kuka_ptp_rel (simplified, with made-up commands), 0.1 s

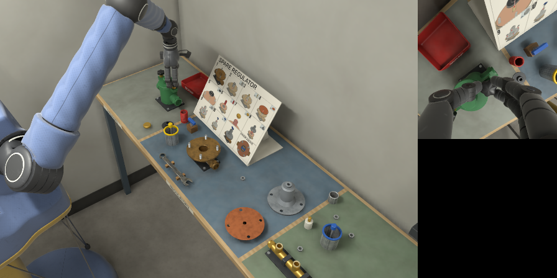R joints 134 1 -147 90 -34 43 -40, 843 10 152, 0 0 -100, -78 -63 0, 18, tips 0 -21 175, 15 15 176, -15 24 177. Torso joints 566. Base. Camera -140 -1196 1233, 51 52 -68, 70 -72 -2

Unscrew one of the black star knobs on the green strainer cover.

PTP_REL {A1 0.13, A2 0.08, A3 0.06, A4 0.24, A5 -0.13, A6 -0.34, A7 -10.19}
GRIP(3.5)
SET_base({forward 0.2, left 0.1, turn_left 0.05})
